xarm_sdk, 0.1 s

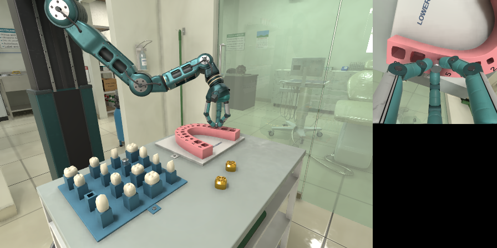R 507 320 65, 0 0 -100, -99 16 1, 14, tips 0 -14 152, 15 8 153, -13 8 153. Base. Camera 875 -358 321, -58 75 -32, 79 61 -2
arm.set_servo_cartesian([507.0, 320.4, 64.6, 179.7, 0.2, -99.5])
arm.set_gripper_position(81)
arm.move_thumb(0.0, -13.6, 152.4)
arm.move_index(14.7, 8.5, 153.1)
arm.move_middle(-13.3, 7.7, 153.0)
base.move(0.0, 0.0, 0.0)

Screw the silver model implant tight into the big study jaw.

arm.set_servo_cartesian([506.4, 320.6, 64.1, 179.9, -0.3, -129.3])
arm.set_gripper_position(0)
arm.move_thumb(0.0, 3.1, 142.7)
arm.move_index(-9.1, -5.4, 137.3)
arm.move_middle(9.0, -5.2, 137.5)
